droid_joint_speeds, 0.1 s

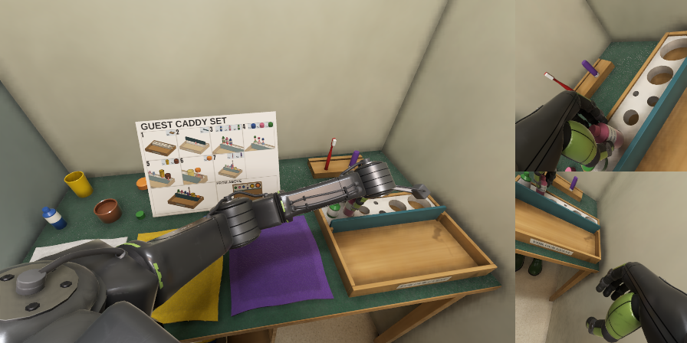R joints 2 54 24 126 64 -94 5, 386 -382 195, -1 -2 -100, 97 24 -1, 42, tips 15 18 124, 21 75 125, 4 75 125, -12 76 122, -28 78 109. L joints 56 3 -54 72 10 -86 61, 616 15 93, 5 1 -100, -97 -23 -5, 26, tips 15 -26 124, 21 -66 126, 4 -67 126, -12 -61 122, -28 -62 109. Torso joints 434. Base. Head 30 42. Camera 95 39 609, 64 37 -67, 50 -87 0

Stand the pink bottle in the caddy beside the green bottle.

[0.00, 0.00, 0.00, 0.00, 0.00, 0.00, 0.00, 0.56, 0.000, 0.000, 0.000, 0.000, 0.000, 0.000, 0.000, 0.000, 0.000, 0.000, 0.000, 0.000, 0.000, 0.000, 0.000, -0.04, 0.00, -0.01, -0.01, -0.03, 0.03, 0.02, 0.89, 0.000, 0.000, 0.000, 0.000, 0.000, 0.000, 0.000, 0.000, 0.000, 0.000, 0.000, 0.000, 0.000, 0.000, 0.000, 0.000, 0.000, 0.000, 0.00, 0.00, 0.00]
